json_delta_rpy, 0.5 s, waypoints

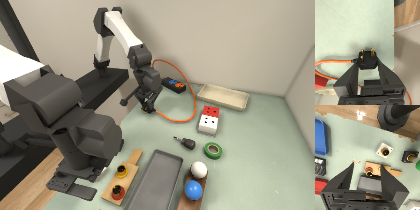R 399 -302 101, 1 -2 -100, -6 100 -2, 75. L 422 108 41, 10 33 -94, -93 36 3, 52. Camera 659 -426 466, -26 77 -59, 95 29 -3

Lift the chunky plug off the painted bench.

{"right": {"position": {"x": -1.2, "y": 3.0, "z": 1.7}, "rotation": {"roll": 0.7, "pitch": 0.4, "yaw": 0.2}}, "left": {"position": {"x": -4.9, "y": -0.3, "z": 44.4}, "rotation": {"roll": -3.5, "pitch": 1.1, "yaw": -6.4}, "grip": 0.56}}
